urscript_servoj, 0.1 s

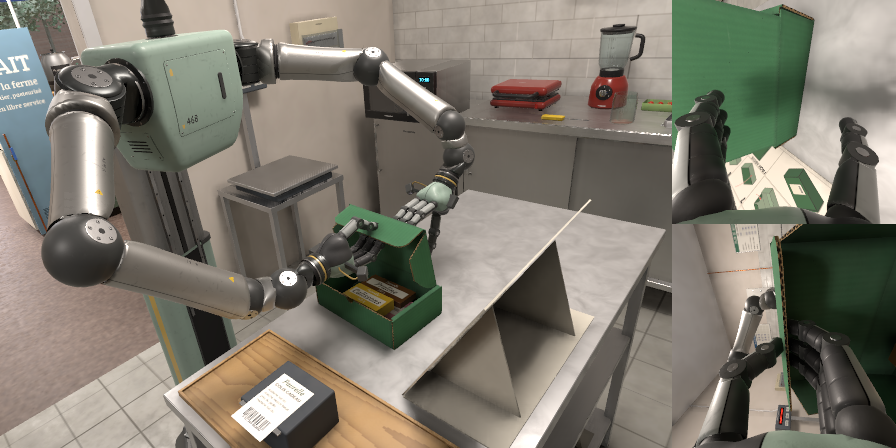R joints 57 47 -113 99 40 22 -119, 519 -14 1074, 39 92 10, 5 9 -100, 0, tips 0 -8 144, 23 7 146, 0 7 146, -23 7 146. L joints 84 29 -118 61 -46 55 19, 568 131 983, -30 -66 -68, 28 63 -73, 126, tips 0 76 144, 23 -74 147, 0 -74 147, -23 -74 146. Torso joints 885. Base. Camera 854 -799 1516, -42 79 -44, 90 42 -11
servoj([0.9966, 0.8218, -1.9715, 1.7258, 0.6941, 0.3910, -2.0741]) # right
rq_move(255) # right
set_thumb([0.000, -0.008, 0.144]) # right
set_index([0.023, 0.007, 0.146]) # right
set_middle([0.000, 0.007, 0.146]) # right
set_ring([-0.023, 0.007, 0.146]) # right
servoj([1.4658, 0.5140, -2.0634, 1.0611, -0.7975, 0.9662, 0.3402]) # left
rq_move(0) # left
set_thumb([0.000, 0.076, 0.144]) # left
set_index([0.023, -0.074, 0.147]) # left
set_middle([0.000, -0.074, 0.147]) # left
set_ring([-0.023, -0.074, 0.146]) # left
set_torso([0.885])
set_base([0.000, 0.000, 0.0000])

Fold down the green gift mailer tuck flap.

servoj([0.9888, 0.8116, -1.9714, 1.7122, 0.6918, 0.3891, -2.0718]) # right
set_thumb([0.000, 0.017, 0.130]) # right
set_index([0.023, -0.007, 0.140]) # right
set_middle([0.000, -0.005, 0.141]) # right
set_ring([-0.023, -0.006, 0.140]) # right
servoj([1.4663, 0.5136, -2.0639, 1.0604, -0.7979, 0.9674, 0.3400]) # left
set_index([0.023, -0.074, 0.146]) # left
set_middle([0.000, -0.074, 0.146]) # left
set_base([0.000, 0.000, 0.0001])
